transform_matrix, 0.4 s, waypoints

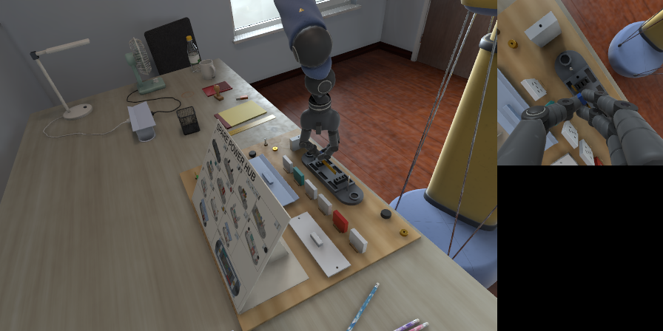R 618 -287 104, -9 -5 -99, -59 80 2, 0, tips 0 -9 175, 15 11 179, -15 4 175. Camera 1191 189 707, -40 -64 -65, -77 62 -13
matrix: -0.799 -0.593 -0.095 0.618 -0.592 0.805 -0.049 -0.287 0.105 0.016 -0.994 0.104; gripper: 0.000; thumb: 0.000 -0.009 0.175; index: 0.015 0.011 0.179; middle: -0.015 0.004 0.175

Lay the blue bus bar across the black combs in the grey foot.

matrix: -0.800 -0.593 -0.097 0.616 -0.592 0.805 -0.043 -0.281 0.104 0.023 -0.994 0.089; thumb: 0.000 0.003 0.170; index: 0.015 -0.005 0.172; middle: -0.015 0.000 0.174
